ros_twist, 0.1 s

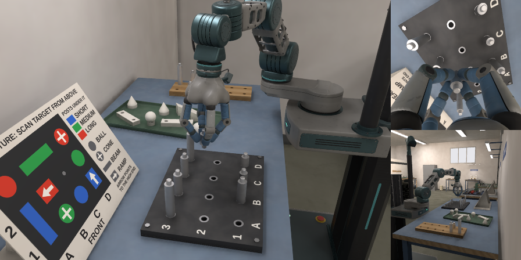R 412 438 154, 4 9 -100, -35 93 7, 16, tips 0 -16 157, 17 0 157, 0 19 157, -18 0 157. Base. Camera 296 1174 571, 16 -87 -47, -98 -19 0

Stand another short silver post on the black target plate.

twist: {linear: {x: -0.043, y: 0.255, z: -0.052}, angular: {x: 0.02, y: 0.02, z: 0.31}}
gripper: {position: 0.001}
thumb: {thumb_x: 0.000, thumb_y: 0.000, thumb_z: 0.000}
index: {index_x: 0.000, index_y: 0.000, index_z: 0.000}
middle: {middle_x: 0.000, middle_y: 0.000, middle_z: 0.000}
ring: {ring_x: 0.000, ring_y: 0.000, ring_z: 0.000}
cmd_vel: {linear: {x: 0.000, y: 0.000}, angular: {z: 0.00}}
